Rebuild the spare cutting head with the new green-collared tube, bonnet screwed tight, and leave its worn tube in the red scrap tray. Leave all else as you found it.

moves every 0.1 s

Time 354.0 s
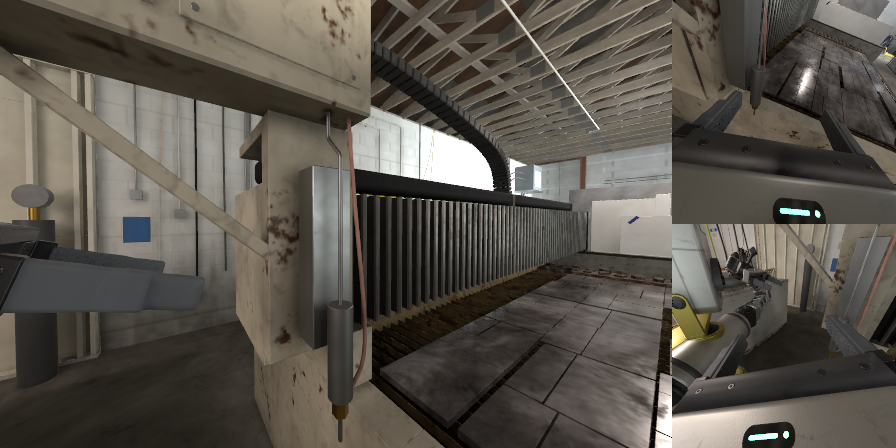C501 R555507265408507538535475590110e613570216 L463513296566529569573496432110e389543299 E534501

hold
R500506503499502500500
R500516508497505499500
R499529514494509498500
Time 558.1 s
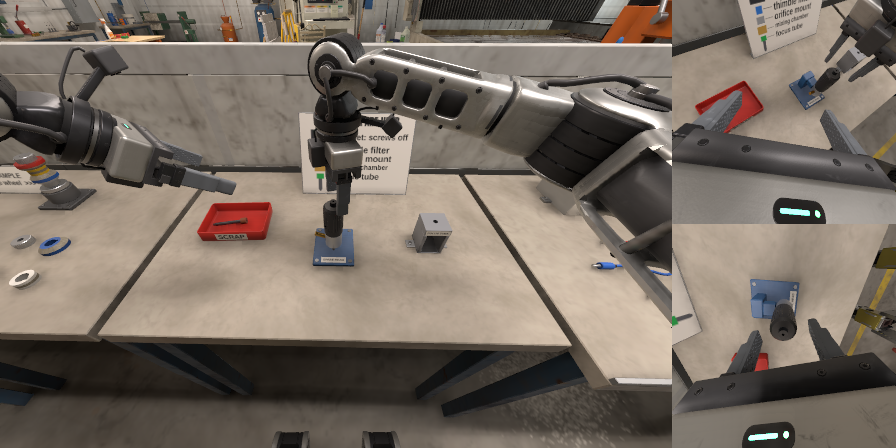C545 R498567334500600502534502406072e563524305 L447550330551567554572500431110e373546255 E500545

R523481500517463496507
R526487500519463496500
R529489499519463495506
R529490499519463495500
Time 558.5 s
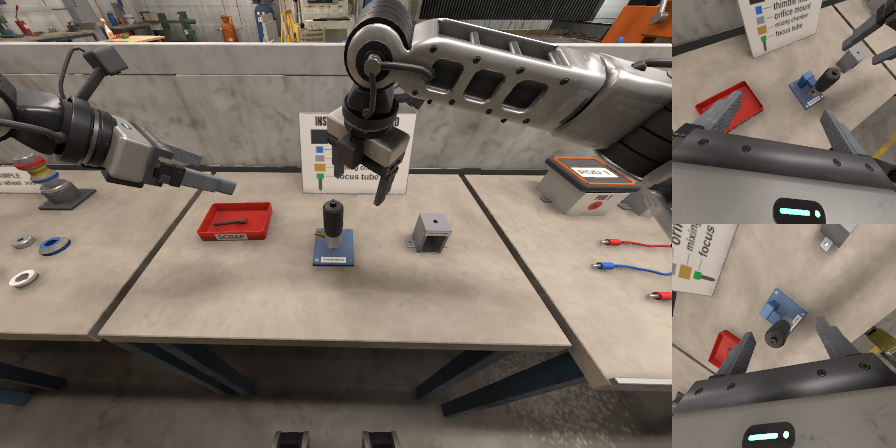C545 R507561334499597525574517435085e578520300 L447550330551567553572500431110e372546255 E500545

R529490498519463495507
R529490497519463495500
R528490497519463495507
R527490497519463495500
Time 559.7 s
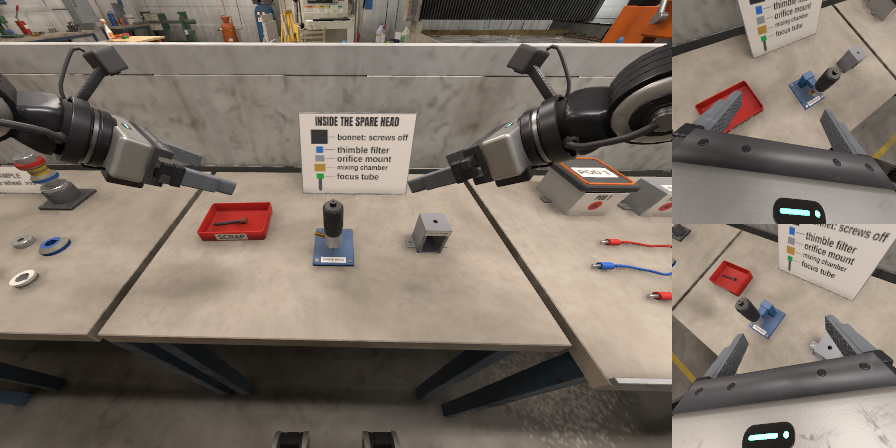C545 R536550330449567554572500569109e621529259 L447550330551567554572500431110e372546255 E500545

hold
R500500500
hold
hold
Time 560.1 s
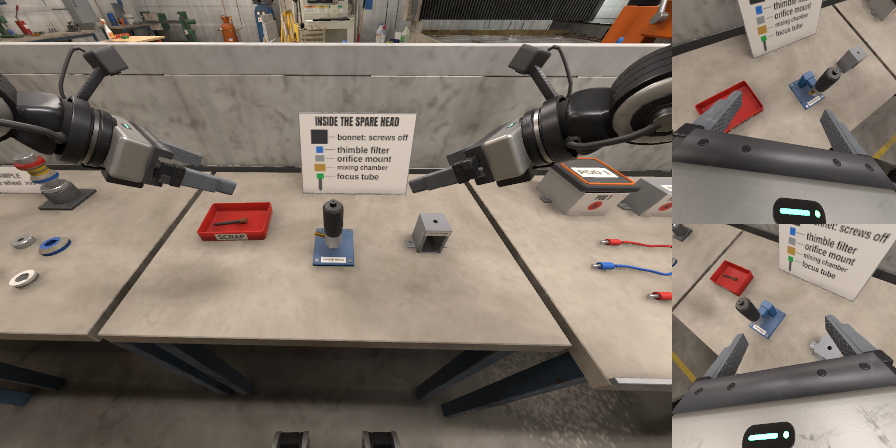C545 R537550330448567554572500569109e622529259 L447550330551567554572500431110e372546255 E500545

hold
hold
hold
hold
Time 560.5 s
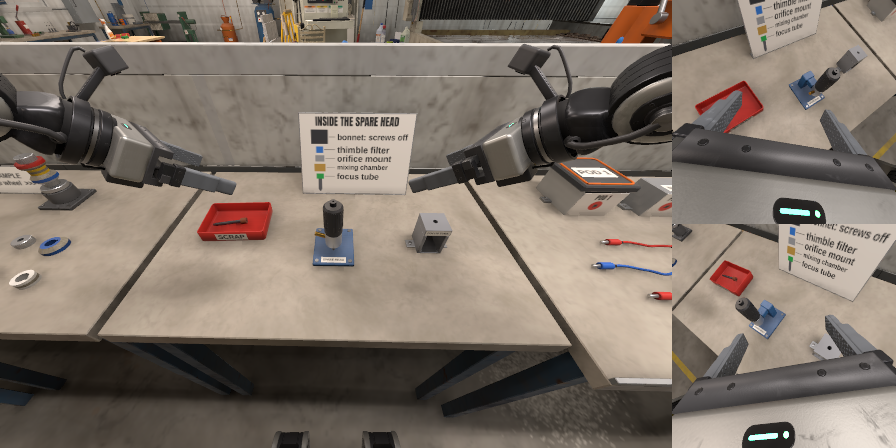C545 R537550330448567554572500569109e622529259 L447550330551567554572500431110e372546255 E500545

hold
hold
hold
hold
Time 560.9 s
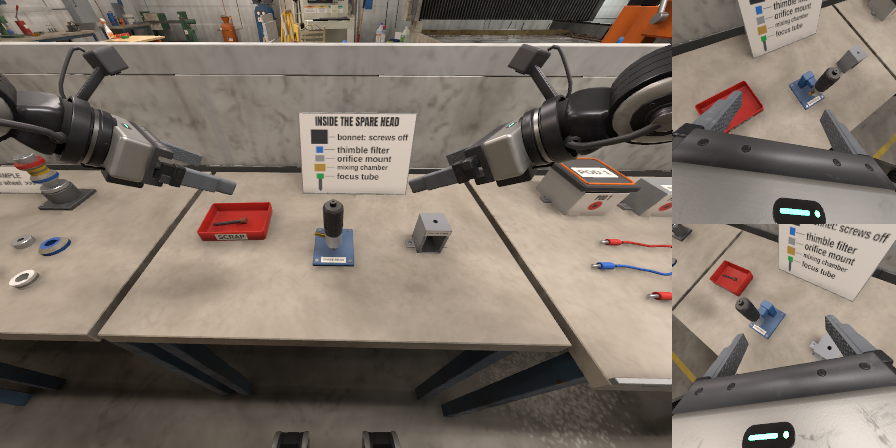C545 R537550330448567554572500569109e622529259 L447550330551567554572500431110e372546255 E500545

done
